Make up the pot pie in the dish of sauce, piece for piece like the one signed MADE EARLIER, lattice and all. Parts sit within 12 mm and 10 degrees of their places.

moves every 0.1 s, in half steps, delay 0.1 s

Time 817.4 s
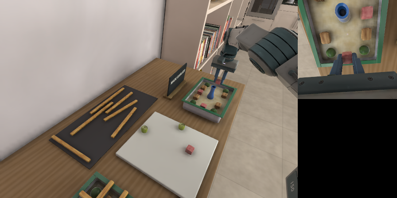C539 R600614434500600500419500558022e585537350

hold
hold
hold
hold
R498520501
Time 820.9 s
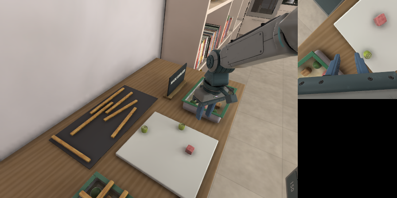C539 R558611361500600501411500455035e578503289

R449518411499462498500e503492452
R453520415500464500500e501496456
R462526431500472500500e497502470
R475530451498480501500e491506485
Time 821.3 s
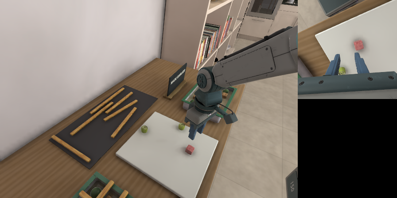C539 R548616342500600501426501433035e578502280

R486522475498490501500e492506493
hold
hold
hold
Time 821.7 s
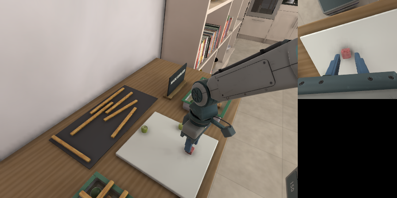C539 R545619338500600500431500428035e577503279

R500504503500494500500
R501510502500486500500
R502520503500484500500
R502526503500486500497
